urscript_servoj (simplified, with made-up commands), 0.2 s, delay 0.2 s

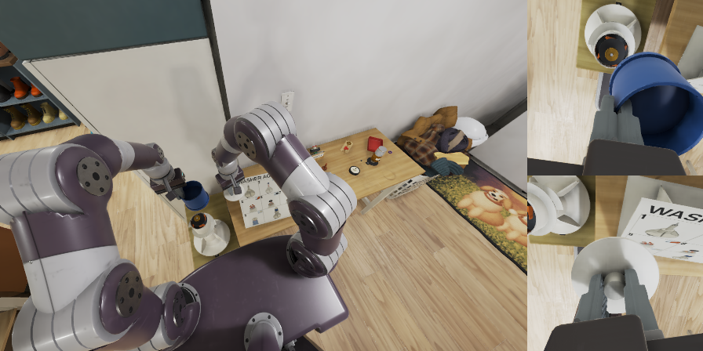R joints -22 15 35 95 0 34 7, 403 -45 308, 0 0 -100, 25 -97 0, 21. L joints -6 9 32 97 0 42 6, 425 151 362, 1 -1 -100, 0 -100 1, 4. Torso joints 864. Base. Camera 10 -21 950, 53 -21 -82, -37 -93 0
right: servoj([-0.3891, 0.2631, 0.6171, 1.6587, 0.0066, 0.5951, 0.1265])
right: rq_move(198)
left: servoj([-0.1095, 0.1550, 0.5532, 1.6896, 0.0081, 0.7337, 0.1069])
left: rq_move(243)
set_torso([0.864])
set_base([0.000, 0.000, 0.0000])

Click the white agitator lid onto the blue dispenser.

right: servoj([-0.3805, 0.2592, 0.6193, 1.6632, 0.0119, 0.5913, 0.1138])
right: rq_move(214)
left: servoj([-0.1188, 0.1553, 0.5519, 1.6883, 0.0045, 0.7360, 0.1186])
left: rq_move(255)
set_base([0.000, 0.051, -0.0002])
